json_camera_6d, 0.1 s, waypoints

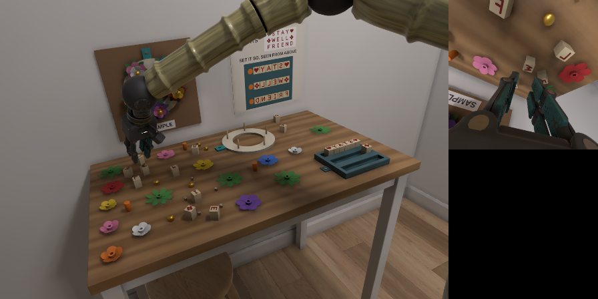R -260 6 859, -25 61 75, -76 35 -54, 28. Base. Camera 1235, -9 -88 -46
{"arm": {"position": [-0.260, 0.006, 0.859], "rotation": [0.597, 0.706, -0.382, -0.764, 0.354, -0.539], "gripper": 0.028}, "base": [0.000, 0.000, 0.000]}

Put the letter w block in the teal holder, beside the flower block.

{"arm": {"position": [-0.259, 0.015, 0.862], "rotation": [0.605, 0.700, -0.379, -0.758, 0.361, -0.544], "gripper": 0.028}, "base": [0.000, 0.000, 0.000]}
